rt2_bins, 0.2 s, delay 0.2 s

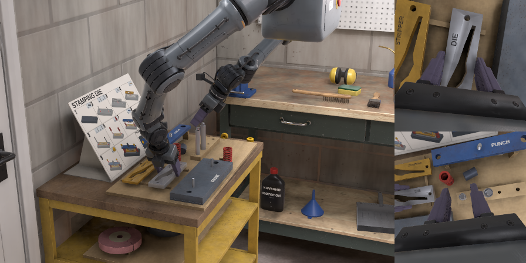R 387 -124 999, 58 1 -82, 3 -100 0, 38. L 411 72 880, 2 -54 -84, -100 -3 -1, 56. Base. Camera -415 1792 1710, 36 -87 -34, -92 -38 -1

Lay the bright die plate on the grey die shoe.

0 128 128 128 128 128 128 153 112 128 146 128 128 128 131 128 128 128
